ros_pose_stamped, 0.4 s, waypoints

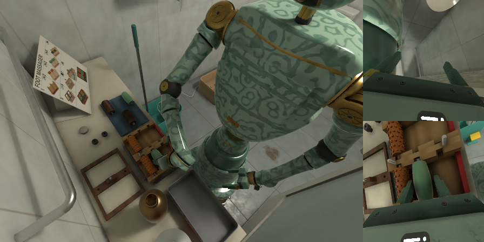R 429 -138 802, 15 -56 -82, -97 5 -22, 52. L 175 135 635, 46 -62 -64, 89 29 36, 110. Base. Camera 602 141 1606, -41 -39 -83, -75 66 6
right_pose: {position: {x: 0.4291, y: -0.1378, z: 0.8023}, orientation: {x: 0.631, y: -0.714, z: 0.273, w: 0.133}}
right_gripper: {position: 0.0518}
left_pose: {position: {x: 0.1753, y: 0.1350, z: 0.6348}, orientation: {x: 0.590, y: 0.688, z: -0.094, w: 0.412}}
left_gripper: {position: 0.1100}
base: {forward: 0.0000, left: 0.0000, turn_left: 0.000}

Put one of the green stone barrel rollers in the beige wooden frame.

right_pose: {position: {x: 0.4300, y: -0.1359, z: 0.8084}, orientation: {x: 0.631, y: -0.713, z: 0.275, w: 0.133}}
right_gripper: {position: 0.0578}
left_pose: {position: {x: 0.1754, y: 0.1348, z: 0.6351}, orientation: {x: 0.590, y: 0.688, z: -0.094, w: 0.412}}
base: {forward: 0.0001, left: 0.0000, turn_left: 0.000}
